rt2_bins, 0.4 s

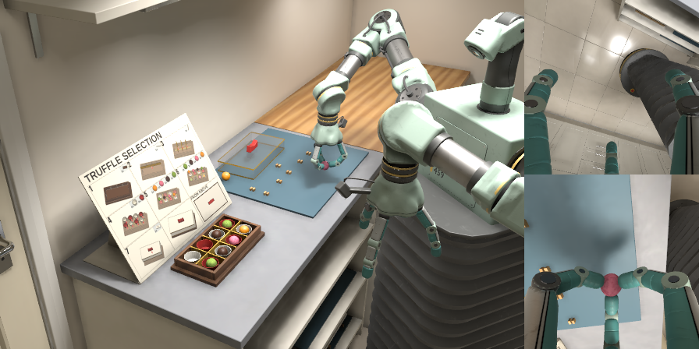R 155 -480 924, -1 0 -100, 5 100 0, 20, tips 0 -19 132, 15 8 132, -16 9 133. L 409 192 1158, 0 0 -100, 0 -100 0, 142, tips 0 82 147, 71 -41 147, -71 -41 147. Base. Camera 946 860 1786, -34 -79 -50, -92 40 0

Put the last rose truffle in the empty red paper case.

0 199 156 131 129 127 105 245 128 128 128 128 128 128 128 128 128 128 128 128 128 128 128 0 128 128 128 128 128 128 128 128 128 128 128 128
